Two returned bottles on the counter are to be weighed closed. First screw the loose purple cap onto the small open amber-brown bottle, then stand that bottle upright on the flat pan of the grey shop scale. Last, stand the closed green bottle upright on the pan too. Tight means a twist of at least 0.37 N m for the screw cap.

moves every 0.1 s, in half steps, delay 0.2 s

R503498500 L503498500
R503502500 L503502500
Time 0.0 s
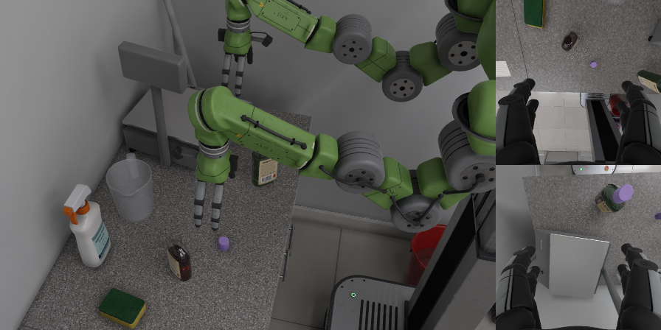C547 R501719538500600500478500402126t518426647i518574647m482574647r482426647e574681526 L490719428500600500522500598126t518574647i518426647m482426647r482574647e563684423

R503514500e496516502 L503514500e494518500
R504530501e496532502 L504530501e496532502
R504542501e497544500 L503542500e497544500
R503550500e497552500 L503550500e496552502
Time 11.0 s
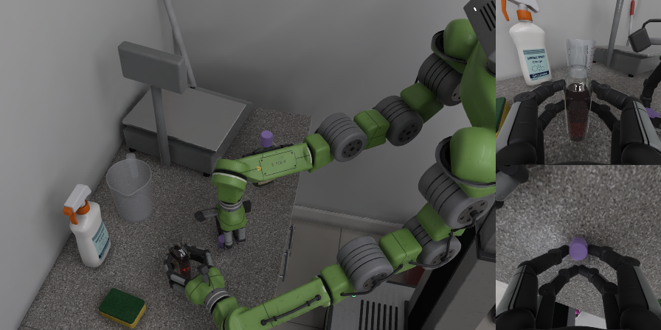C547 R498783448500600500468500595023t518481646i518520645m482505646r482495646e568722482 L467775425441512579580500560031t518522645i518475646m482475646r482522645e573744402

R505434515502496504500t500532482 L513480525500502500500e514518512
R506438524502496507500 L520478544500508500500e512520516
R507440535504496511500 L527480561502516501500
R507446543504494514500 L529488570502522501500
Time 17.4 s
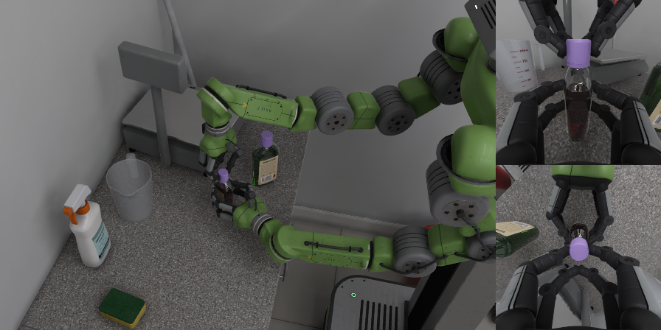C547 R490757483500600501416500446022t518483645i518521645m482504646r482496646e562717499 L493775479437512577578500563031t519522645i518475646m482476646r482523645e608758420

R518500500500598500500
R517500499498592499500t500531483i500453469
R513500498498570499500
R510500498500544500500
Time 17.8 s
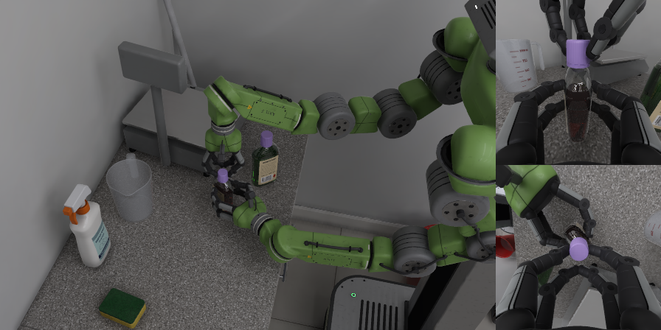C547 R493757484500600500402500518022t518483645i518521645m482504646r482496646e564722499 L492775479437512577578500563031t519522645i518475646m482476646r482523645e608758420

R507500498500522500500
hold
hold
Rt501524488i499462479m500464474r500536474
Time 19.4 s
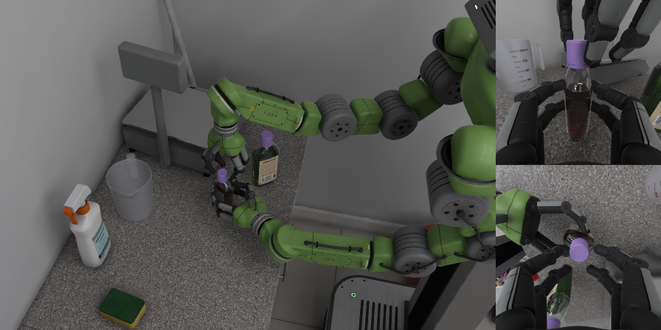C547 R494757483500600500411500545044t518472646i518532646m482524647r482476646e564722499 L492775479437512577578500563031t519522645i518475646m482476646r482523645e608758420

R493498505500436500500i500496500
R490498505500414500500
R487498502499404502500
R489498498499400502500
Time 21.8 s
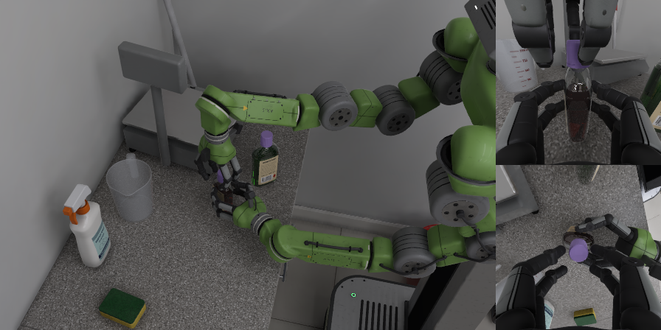C547 R489757476500600500578500437034t518476646i518525646m482523647r482476646e562710495 L492775479437512577578500563031t519522645i518475646m482476646r482523645e608759420

Rt500504500i500496500r500504500
Rt500504500i500501500m500496500r500504500
Rt500499500i500501500m500496500r500505500
Rm500496500
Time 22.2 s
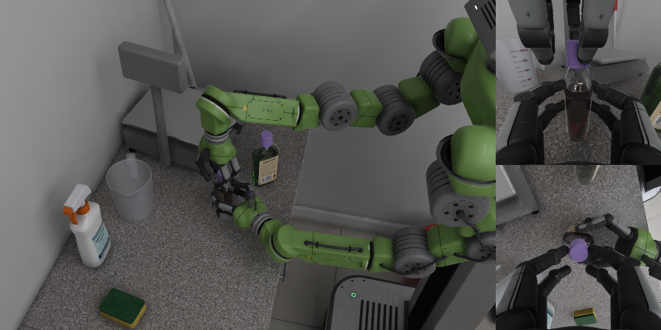C547 R489757476500600500578500437027t518479647i518522647m482518646r482481646e562710495 L492775479437512577578500563031t519522645i518475646m482476646r482523645e608759420

Rm500496500r500505500
Rm500496500r500505500
Rm500496500r500505500
Rm500496500r500505500
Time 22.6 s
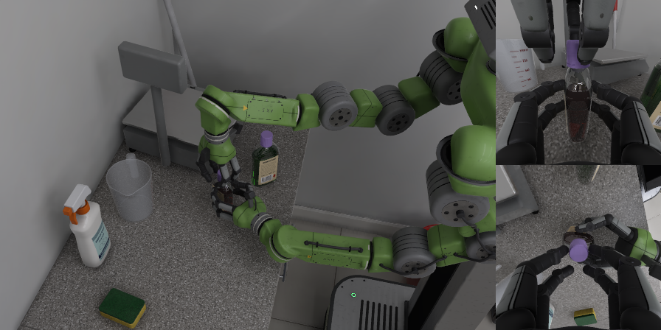C547 R489757476500600500578500437029t518478647i518523647m482514646r482486646e562710495 L492775479437512577578500563031t519522645i518475646m482476646r482523645e608759420

Rm500496500r500505500
Rm500496500r500505500
Rm500496500r500505500
Rm500495500
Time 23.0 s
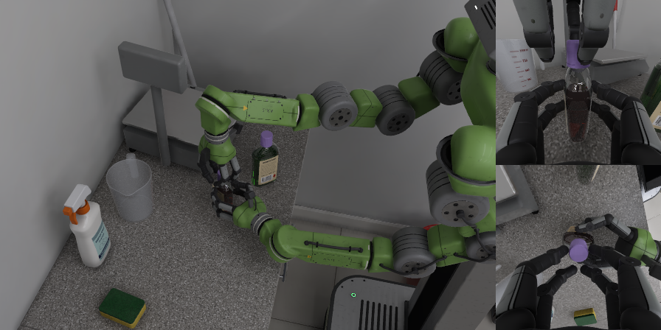C547 R489757476500600500578500437029t518478646i518523647m482509646r482492647e562710495 L492775479437512577578500563031t519522645i518475646m482476646r482523645e608759420

Rt500514495i500480493m500482491r500518490
Rt500502500i500498500m500497500r500502500
Rt500503499i500495499m500493497r500507497
Rt500516493i500476490m500475485r500525485
Rt500530485i500458476m500459469r500541468
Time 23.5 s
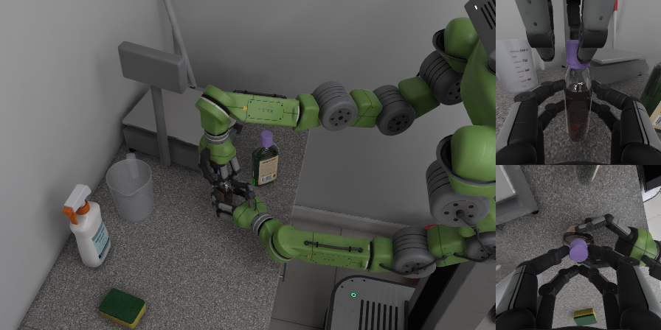C547 R489757476500600500578500437026t518480646i518522646m482506647r482494647e562710495 L492775479437512577578500563031t519522645i518475646m482476646r482523645e608759420

Rt500534481i500453469m500455461r500545460
R502498501500510500500r500545461
R500498503500526500500
R499498507499552502500
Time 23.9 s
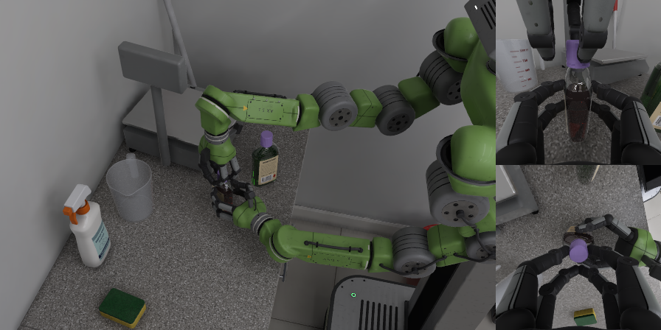C547 R489757476500600500577500437022t518482645i518520646m482505646r482496646e562710495 L492775479437512577578500563031t519522645i518475646m482476646r482523645e608759420

R497498513499580502500
R497498516500596500500
R498498517500600500500
R503498518500602500500
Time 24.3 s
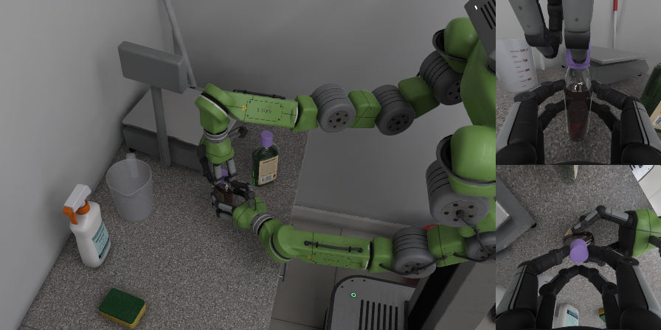C547 R488757478500600500540500408022t518482645i518520646m482505646r482496646e561713496 L492775479437512577578500563031t519522645i518475646m482476646r482523645e608759420

R505498518500602500500 Lt500467483i500549470m500549469r500455475
R508498518500604500500e500512506
R511498515500602500500e506498508 Le497500500
R514498515500602500500
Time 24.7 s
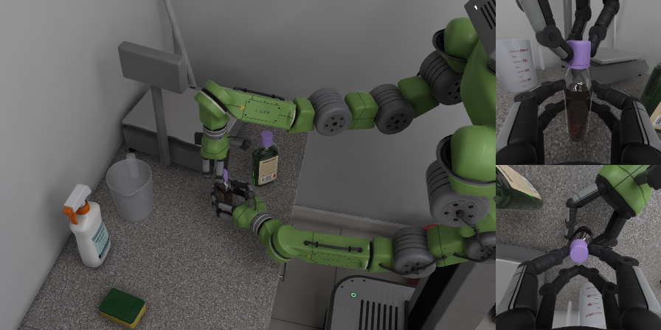C547 R488757481500600500464500407022t518482645i518520646m482505646r482496646e560717498 L492775479437512577578500563031t519522645i518475646m482476646r482523645e608758420

R516498512500602500500
R516498509500596500500
R516498506500586500500
R513498503500570500500
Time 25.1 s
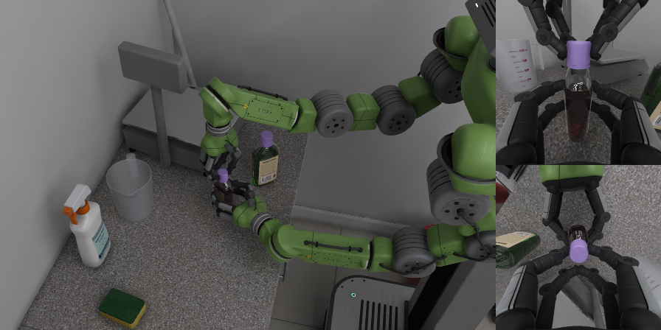C547 R490757483499600500409499458022t517482645i518520646m482505646r482496646e562721499 L493775479438512577578501563031t519522645i518475646m482476646r482523645e608758420

R510498504500546500500
R507498504500526497500
R505498504501512498500
R503498503500506500500
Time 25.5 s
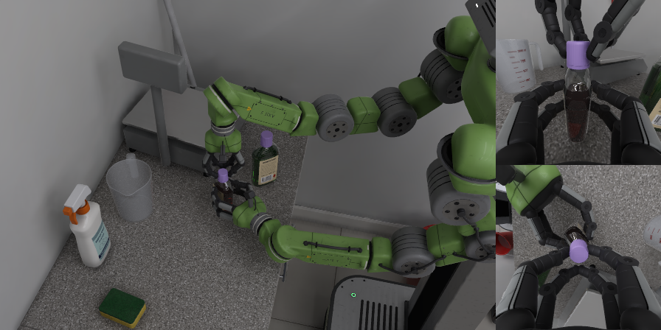C547 R492757484499600500400499500022t515482645i518520646m482505646r482496646e563723499 L493775479439512578579501562031t519522645i518475646m482475646r482522645e607758420

hold
Rt504532482i499454470
R503498503500500500500t502517492i499473488m500474484r500526484
R502498504500494500500t499500500i500499500m500499500r500501500
